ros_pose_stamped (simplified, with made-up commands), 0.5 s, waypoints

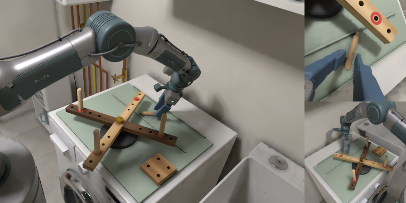R 703 -104 42, -9 36 -93, 80 59 16, 27. Camera -27 -540 716, 67 43 -60, 60 -79 10
pose: {position: {x: 0.7033, y: -0.1040, z: 0.0415}, orientation: {x: -0.430, y: -0.882, z: -0.147, w: 0.121}}
gripper: {position: 0.0268}

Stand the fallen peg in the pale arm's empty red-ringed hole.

pose: {position: {x: 0.7029, y: -0.1003, z: 0.0317}, orientation: {x: -0.431, y: -0.882, z: -0.148, w: 0.120}}
